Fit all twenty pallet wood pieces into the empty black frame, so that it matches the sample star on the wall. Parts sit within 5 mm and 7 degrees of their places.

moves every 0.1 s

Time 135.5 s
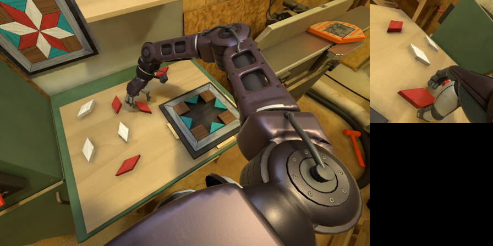C558 R453619346500600500415500447048t513508605i520568605m505569605r492534556l482533550e526552332 E468558

R500505499t500504500i500495500m500495500
R500508499t500504500i500495500m500495500
R500510499t500504500i500495500m500495500
R500510499t500504500i500495500m500495500
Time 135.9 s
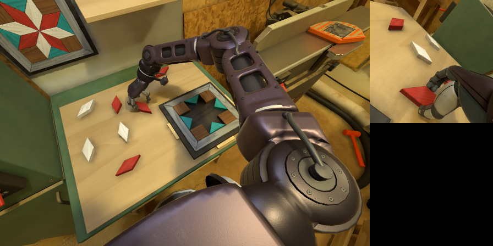C558 R453622346500600500415500447037t513513605i520562605m505563605r492534556l482533550e526554332 E468558

R500507499t500505500i499500500m500495500
Rt500503500i499499500m500499500
Rt501510498i499495499m500497498r500500498l500500499
Rt501516496i499492498m500494497l500500498
Rt501518496i499491498m500492497r500500497l501500498
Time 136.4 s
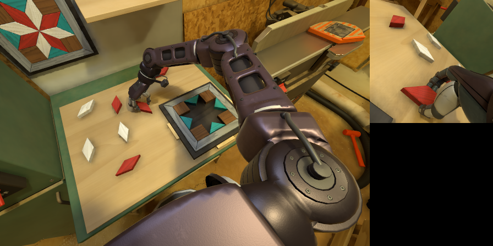C558 R454624346500600500415500447033t513515604i520560605m505560605r492534554l482533549e526555332 E468558

Ri499491498l501500498
Rm500492498r500500498l501500498
R499498499r500500498l500500498
R499492499r500500498l500500498
R499484499
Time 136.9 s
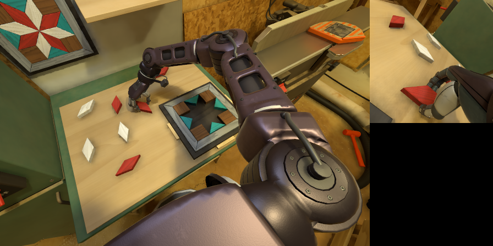C558 R453624346500600500415500447033t513515604i520560605m505560605r492533551l482533546e526555332 E468558

R500479498r500500498l500501498e504485501
R501479498
R503481498
R507484499r500501498l500501499
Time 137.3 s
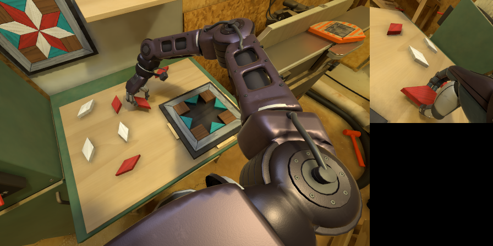C558 R454616346500600501415500447033t513515604i520560605m505560605r492533549l482534544e528549332 E468558

R518487498
R530491497
R546495496e544492496
R557498496i500491498r500501499l500501499e553495492
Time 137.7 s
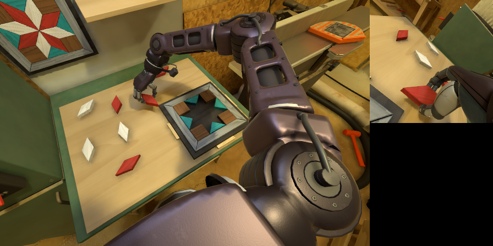C558 R465612345500600501415500447033t513515604i520560605m505560605r492534548l482534543e539546332 E468558

R563499495e556496488
R564500495499500500500
R564500495
R562501495
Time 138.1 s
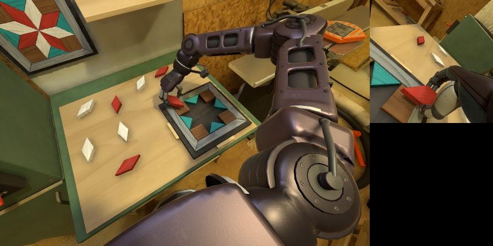C558 R486611344499600501415500448033t512515604i521560605m505560605r492535547l482535543e561546326 E468558

R553503496
R540507496
R524510498
R513511499
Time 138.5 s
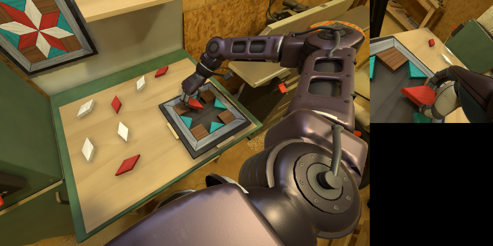C558 R506614343499600500415499447033t512515604i521560605m505560605r492535547l482535542e573548319 E468558

R505507499
hold
hold
hold
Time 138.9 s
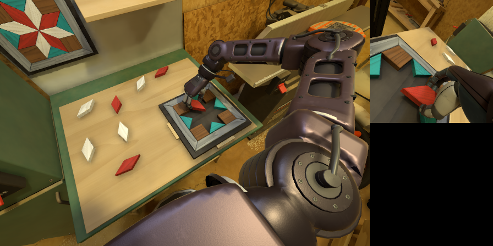C558 R508616343500600500415500447033t512515604i521560605m505560605r492535547l482535542e574549319 E468558

R498501500
R497502500501501499500
R497504499
R498505499
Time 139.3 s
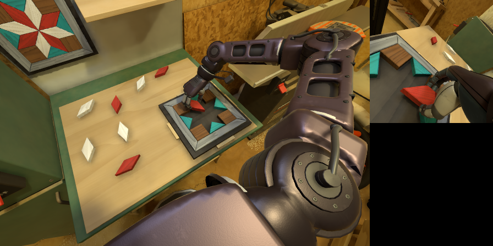C558 R507617343501600501415501448033t512515604i521560605m505560605r492535547l482535542e573549319 E468558

R498506500e496500504
R497505502e495499504
R496503503e494499504
R496501502
